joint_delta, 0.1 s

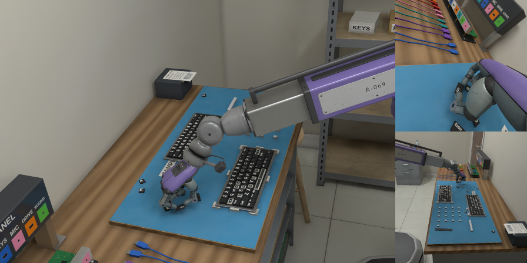R joints -1 73 121 20 -40 -33, 723 69 30, 0 0 -100, 93 38 0, 3, tips 18 30 105, 18 64 105, 7 32 72, -8 28 65, -17 31 57. Torso joints 706. Base. Camera 597 1015 872, 5 -84 -54, -100 -1 -8

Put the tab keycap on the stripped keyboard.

R477500475355534751497t500504498i501494498m500500497r500500498l501500500
